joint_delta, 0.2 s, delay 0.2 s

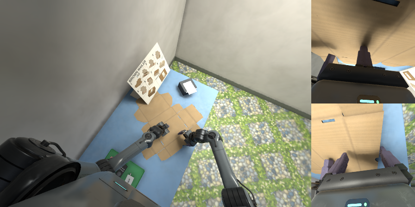R joints 25 20 -50 59 -61 -34 -64, 384 -124 827, -13 24 -96, -38 -91 -17, 94. L joints -11 -9 -16 73 5 -32 -18, 404 31 820, 50 -23 -83, 43 90 1, 0. Torso joints 665. Base. Camera 209 28 1772, 32 18 -93, 49 -87 0

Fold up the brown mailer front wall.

R474540534551495581473499 L507499503471497506503501 T499 B500500500
